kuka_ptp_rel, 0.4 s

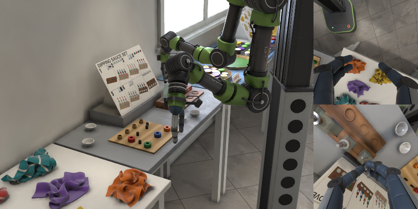R joints 42 5 96 -17 -70 -150, 407 -545 178, -3 8 -100, -34 94 8, 4, tips 0 -11 145, 12 9 146, -12 11 146. L joints 20 -4 129 -35 -100 -134, 388 398 313, 0 0 -100, 17 99 0, 59, tips 0 38 145, 12 -38 146, -12 -38 146. Torso joints 807. Base. Camera 448 1647 968, 0 -92 -40, -100 0 -1

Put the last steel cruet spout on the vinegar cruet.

R: PTP_REL {A1 -0.79, A2 0.61, A3 -1.56, A4 -1.36, A5 -0.45, A6 0.51}
R: GRIP(0.0)
L: GRIP(59.3)
